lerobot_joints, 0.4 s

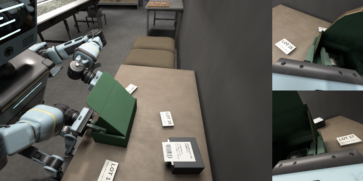R joints 149 12 -124 126 -155 98 133, 560 -61 107, 98 -6 -20, -7 -100 -6, 2. L joints 140 39 -97 133 43 -91 101, 547 139 140, 84 3 -54, 7 -100 6, 23. Torso joints 275. Base. Camera 771 -350 625, -16 72 -68, 98 20 -3
{"right_j1.pos": 148.6, "right_j2.pos": 12.2, "right_j3.pos": -123.8, "right_j4.pos": 126.1, "right_j5.pos": -155.3, "right_j6.pos": 98.1, "right_j7.pos": 132.8, "right_grip.pos": 2, "left_j1.pos": 139.9, "left_j2.pos": 39.2, "left_j3.pos": -96.6, "left_j4.pos": 132.6, "left_j5.pos": 43.1, "left_j6.pos": -90.6, "left_j7.pos": 100.9, "left_grip.pos": 21, "t1.pos": 275.1, "forward.pos": 0.0, "left.pos": 0.0, "turn_left.pos": 0.0}

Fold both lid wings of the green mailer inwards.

{"right_j1.pos": 150.5, "right_j2.pos": 14.2, "right_j3.pos": -126.5, "right_j4.pos": 128.0, "right_j5.pos": -157.8, "right_j6.pos": 93.8, "right_j7.pos": 129.9, "right_grip.pos": 3, "left_j1.pos": 147.8, "left_j2.pos": 48.8, "left_j3.pos": -91.9, "left_j4.pos": 129.5, "left_j5.pos": 58.8, "left_j6.pos": -81.4, "left_j7.pos": 78.3, "left_grip.pos": 20, "t1.pos": 275.2, "forward.pos": 0.0, "left.pos": -0.1, "turn_left.pos": 0.0}
